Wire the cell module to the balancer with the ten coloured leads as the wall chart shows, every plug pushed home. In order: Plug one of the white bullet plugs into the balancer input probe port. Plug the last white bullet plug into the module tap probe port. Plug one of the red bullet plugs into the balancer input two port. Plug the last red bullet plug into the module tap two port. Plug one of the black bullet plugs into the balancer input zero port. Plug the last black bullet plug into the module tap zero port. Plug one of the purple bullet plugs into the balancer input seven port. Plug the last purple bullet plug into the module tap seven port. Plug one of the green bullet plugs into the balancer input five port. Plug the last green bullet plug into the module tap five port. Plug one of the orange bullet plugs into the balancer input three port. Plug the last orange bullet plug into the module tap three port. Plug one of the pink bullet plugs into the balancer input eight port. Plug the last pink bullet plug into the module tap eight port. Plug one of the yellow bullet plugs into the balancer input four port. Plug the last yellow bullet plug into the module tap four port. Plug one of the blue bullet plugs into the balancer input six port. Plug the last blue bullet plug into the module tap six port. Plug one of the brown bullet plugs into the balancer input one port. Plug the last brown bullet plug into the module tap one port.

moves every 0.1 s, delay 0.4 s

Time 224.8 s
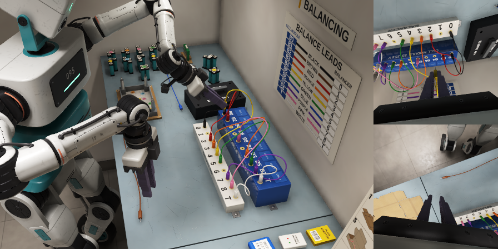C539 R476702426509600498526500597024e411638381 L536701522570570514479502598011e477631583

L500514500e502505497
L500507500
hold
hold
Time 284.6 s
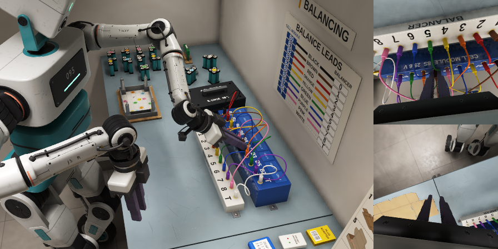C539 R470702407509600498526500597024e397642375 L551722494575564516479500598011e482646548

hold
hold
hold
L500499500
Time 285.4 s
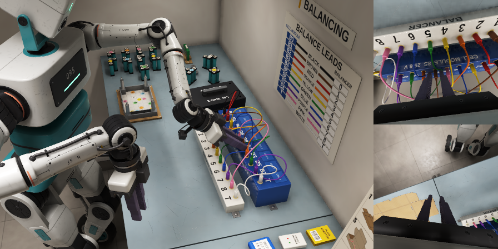C539 R470702407509600498526500597024e397642375 L550722494574566515479501598025e482646549

L477465495
L478463498501501501509e494474505
L476469506500503505500e494474518
L472479517498506510528e496479536
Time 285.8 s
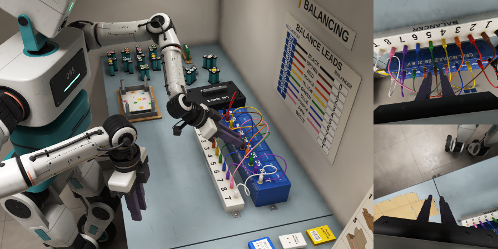C539 R470702407508600498526500597024e398642375 L545715493574566515479501598025e481642550

L468491532498510518500e495486558
L465500543498514524530e492495573
L463505548499516527500e488505574
L462506550500516528520e484510566
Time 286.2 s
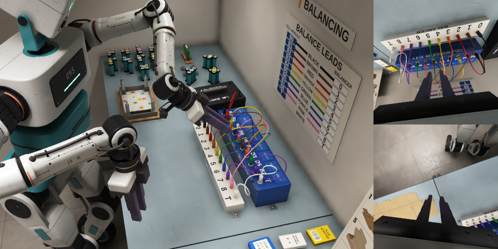C539 R470702407508600498526500597024e398642375 L534701494571569512483500599033e479631555

L462507549502515527500e483512553
L465506545503515525507e485512539
L474505534503511520500
L483503522503507513500
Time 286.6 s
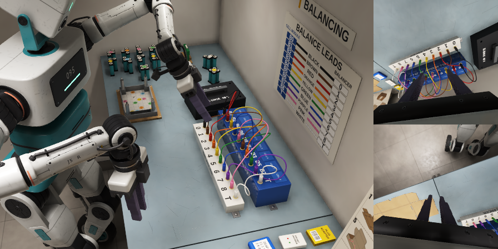C539 R470702407509600498526500597024e397642375 L518700513544590498505500600084e476629584

L492502511502504507500
hold
hold
hold
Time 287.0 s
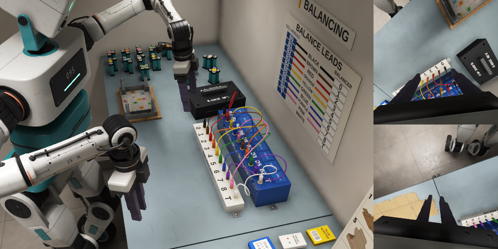C539 R470702407509600498526500597024e397642375 L505702531512599496524501597100e470633602

hold
hold
hold
hold
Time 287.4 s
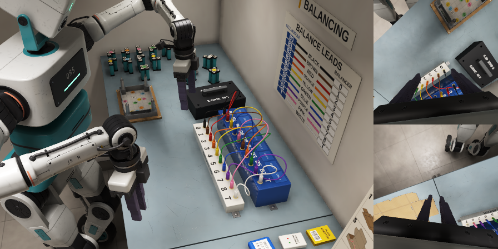C539 R470702407509600498526500597024e397642375 L504702532508600497527501596100e469634603

hold
hold
hold
hold
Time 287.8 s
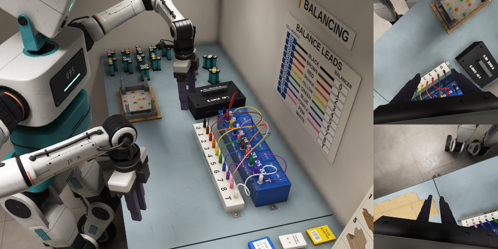C539 R470702407509600498526500597024e398642375 L504702532508600497526500596100e469634603

hold
hold
hold
hold
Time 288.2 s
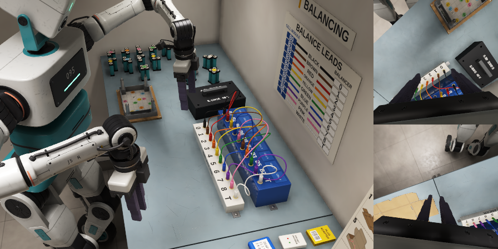C539 R470702407509600498526500597024e398642375 L504702532508600497526500596100e469634603

done
